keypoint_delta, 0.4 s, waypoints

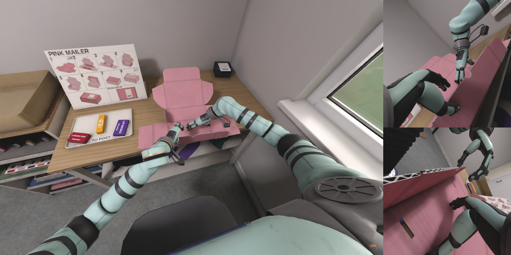R 57 562 417, -8 97 23, -96 -2 -26, 81, tips 14 -20 98, 18 99 99, 3 99 99. L -38 496 320, 17 89 43, -21 46 -86, 40, tips 13 -15 104, 18 -68 105, 3 -68 105. Base. Camera 1369, 3 80 59, 100 -3 0

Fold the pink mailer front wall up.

R500504499502501499502502499t504503502i504497502m500500500 L514515435496487549497460541t500503500i500500500m500500500 B500500500
